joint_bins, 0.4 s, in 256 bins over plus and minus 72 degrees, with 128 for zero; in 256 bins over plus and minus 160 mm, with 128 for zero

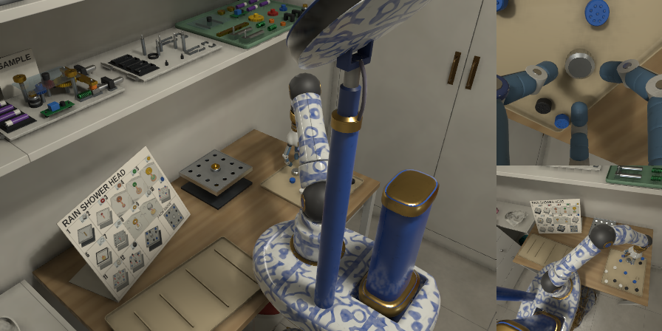R joints 42 49 -10 85 11 47 -64, 417 -403 68, 1 0 -100, 99 14 1, 45, tips 0 -31 147, 26 15 147, -26 15 147. Torso joints 578. Base. Camera -408 829 1118, 53 -61 -59, -76 -65 -2

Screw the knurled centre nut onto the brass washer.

127 135 128 126 128 123 129 81 128 128 128 128 128 128 128 128 128 128 128 128 128
